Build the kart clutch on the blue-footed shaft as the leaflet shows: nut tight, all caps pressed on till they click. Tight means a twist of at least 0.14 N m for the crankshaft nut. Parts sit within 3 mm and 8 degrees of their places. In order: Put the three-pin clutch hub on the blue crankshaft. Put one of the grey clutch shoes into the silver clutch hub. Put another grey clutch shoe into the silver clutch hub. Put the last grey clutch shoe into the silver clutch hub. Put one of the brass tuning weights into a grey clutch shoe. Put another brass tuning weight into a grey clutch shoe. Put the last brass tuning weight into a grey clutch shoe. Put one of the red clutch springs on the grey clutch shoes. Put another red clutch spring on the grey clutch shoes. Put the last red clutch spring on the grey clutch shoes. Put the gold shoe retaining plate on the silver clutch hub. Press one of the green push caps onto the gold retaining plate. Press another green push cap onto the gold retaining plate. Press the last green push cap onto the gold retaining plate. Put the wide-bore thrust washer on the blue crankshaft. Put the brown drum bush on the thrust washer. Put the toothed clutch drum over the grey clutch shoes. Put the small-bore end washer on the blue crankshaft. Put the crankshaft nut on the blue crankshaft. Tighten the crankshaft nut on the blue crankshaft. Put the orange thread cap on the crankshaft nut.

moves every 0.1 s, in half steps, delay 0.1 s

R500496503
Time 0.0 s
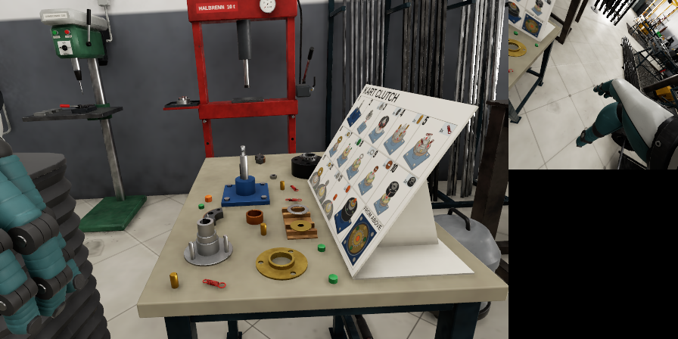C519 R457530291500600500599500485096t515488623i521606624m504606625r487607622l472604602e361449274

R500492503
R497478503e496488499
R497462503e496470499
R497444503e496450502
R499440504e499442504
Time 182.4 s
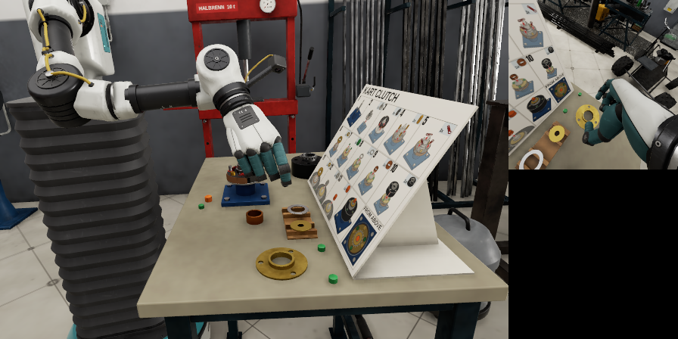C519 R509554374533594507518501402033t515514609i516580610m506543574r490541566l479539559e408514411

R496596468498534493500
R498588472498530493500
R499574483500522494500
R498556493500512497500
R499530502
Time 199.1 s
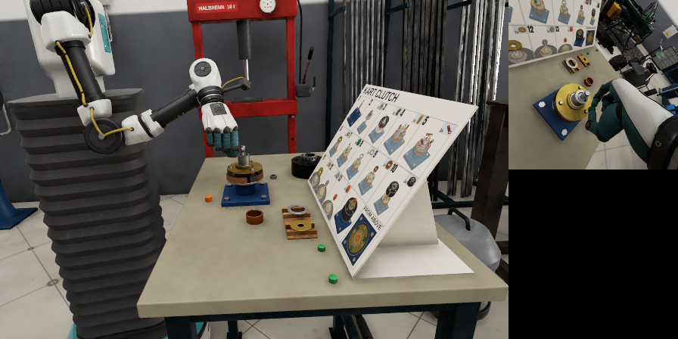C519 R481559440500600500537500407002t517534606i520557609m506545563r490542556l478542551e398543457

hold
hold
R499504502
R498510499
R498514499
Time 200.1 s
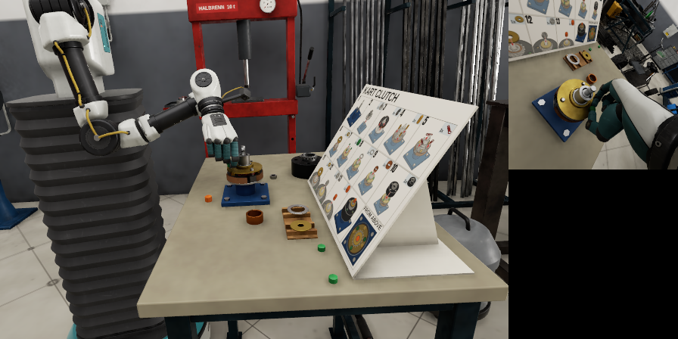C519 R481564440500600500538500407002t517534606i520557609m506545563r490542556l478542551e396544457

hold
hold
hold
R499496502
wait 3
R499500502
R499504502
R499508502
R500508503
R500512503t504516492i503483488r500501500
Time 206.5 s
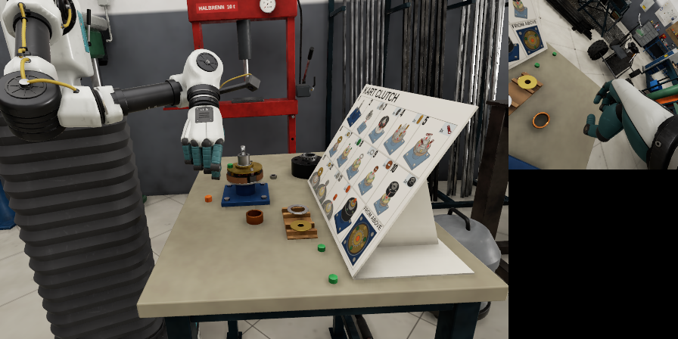C519 R481554394500600500512500401013t517527607i517567608m506543574r490540566l479539560e403515389

B476466541
B476464542
B475463543
B474463544
B474463544
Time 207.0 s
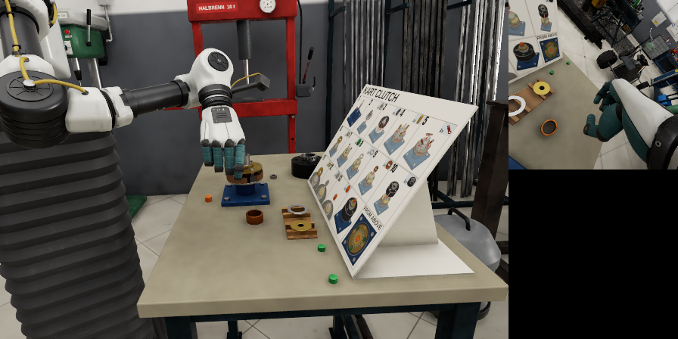C519 R490554392500600500527500404013t517527607i517567608m506543574r490540566l479539560e414515375

B474463544
B474463544
B476465542
B477467540
B478468538
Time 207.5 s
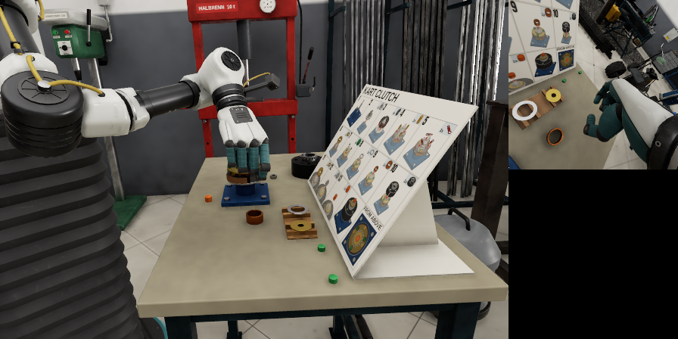C519 R500554391500600500543500410013t517527607i517567608m506543574r490540566l479539560e427515363

B479470536
B481473533
B482475530
B484478526
B486481523
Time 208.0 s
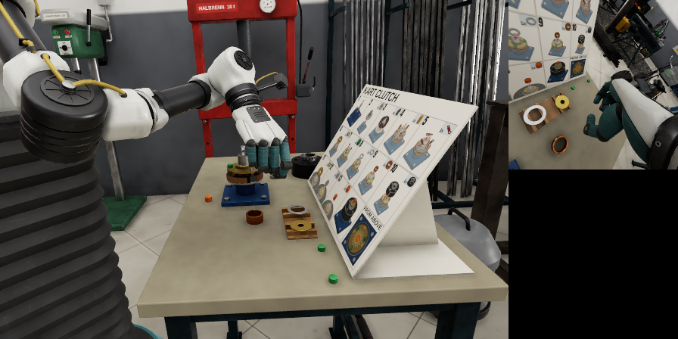C519 R507554391500600500553500415013t517527607i517567608m506543574r490540566l479539560e437515355

B488484519
B491488515
B494492510
B497496506
hold
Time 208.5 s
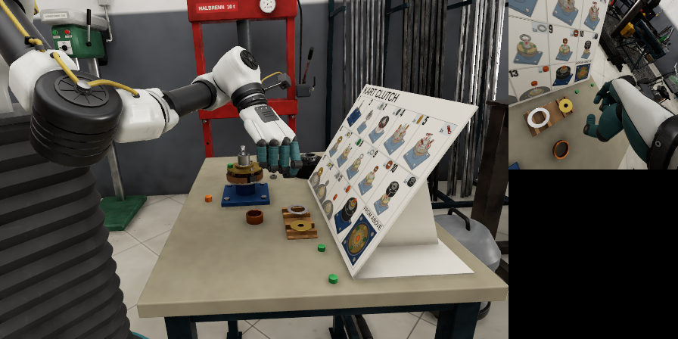C519 R510554392500600500556500417013t517527607i517567608m506543574r490540566l479539560e442515352

hold
hold
R500498500500502500500
R500498500
hold
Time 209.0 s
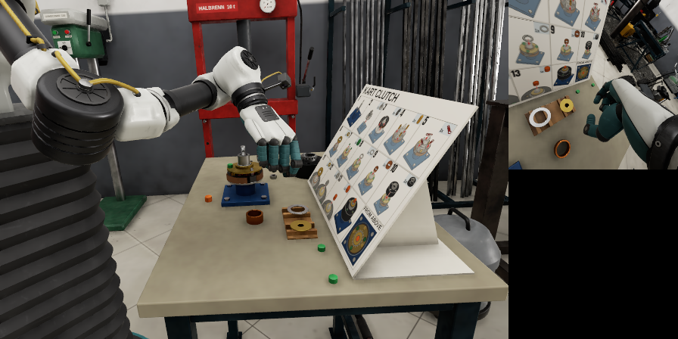C519 R510554392500600500555500417013t517527607i517567608m506543574r490540566l479539560e442515352

hold
R506506484500506500500
R517516465500512500500
R529528438500520500500
R535536425500524500500
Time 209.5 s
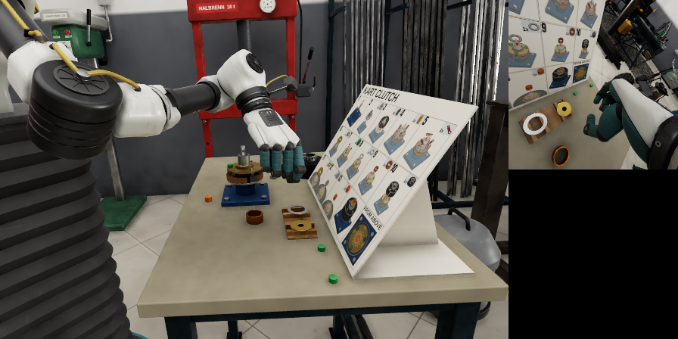C519 R513557386500600500549500413013t517527607i517567608m506543574r490540566l479539560e444510349

R540540413500528500500
R542544410500530500500
R542544407498532499500
R540542413498530499500
R535538422498526499500
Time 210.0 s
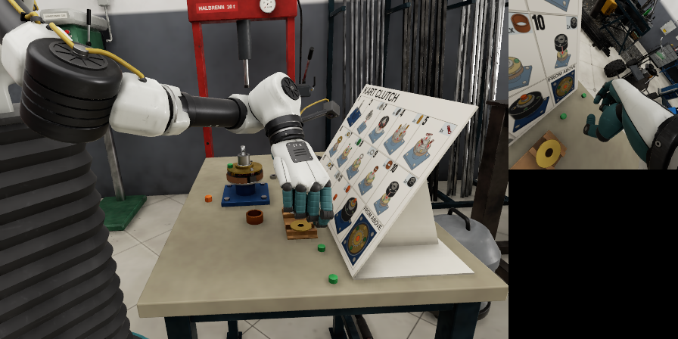C519 R524569362499600500525500403013t517527607i517567608m506543574r490540566l479539560e446507348

R530532434498522499500
R519532456498514499500
R508530478
R500520494500502500500
hold
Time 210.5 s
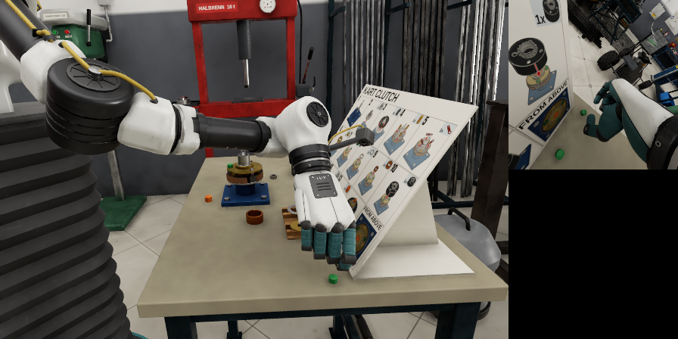C519 R527576354500600500516500401013t517527607i517567608m506543574r490540566l479539560e446512354

hold
hold
R497516500
R497536500
R497546503
R497536503
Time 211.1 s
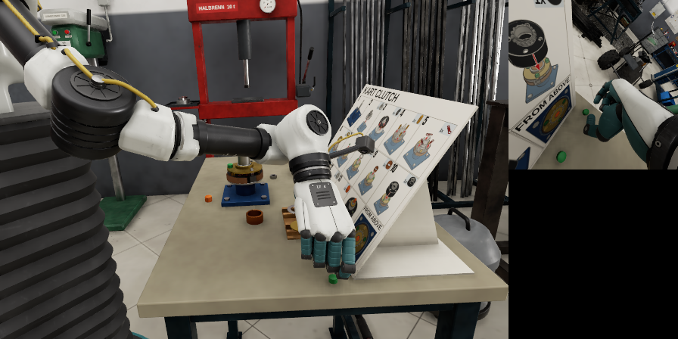C519 R527582354499600500516501401013t517527607i517567608m506543574r490540566l479539560e445516358

R497522503
hold
hold
hold
Rt500505500i500495500
hold
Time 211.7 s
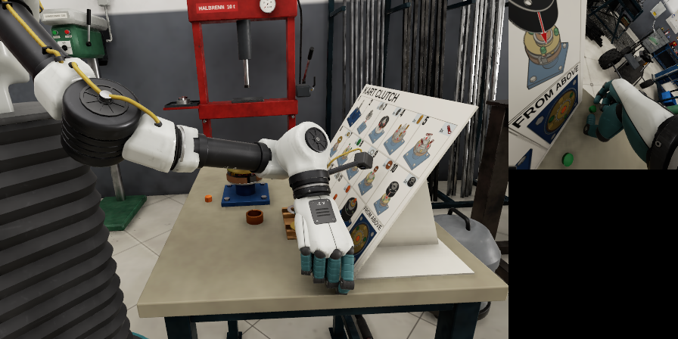C519 R527585354500600500516500401013t517527607i517567608m506543574r490540566l479539560e445518361

Ri500495500
Ri501495500
Rt500501500i501495500
Rt500502500i501495500
Rt500501500i500499500
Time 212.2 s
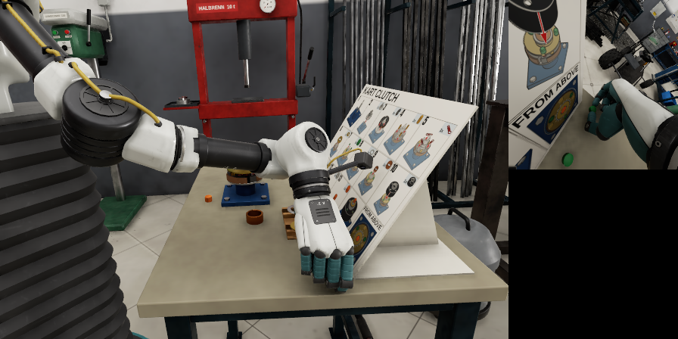C519 R527585354500600500516500401004t517532607i519558608m506543574r490540566l479539560e445518361

Rt501505497i501495497m500500499r500501498l500500499
Rt502511493i502489493m500500497r500500497l500500497
Rt502516491i503485490r500500497
Rt502514492m500500497r500500497l501500497
Rt501516492i503483490m500500497r500500497
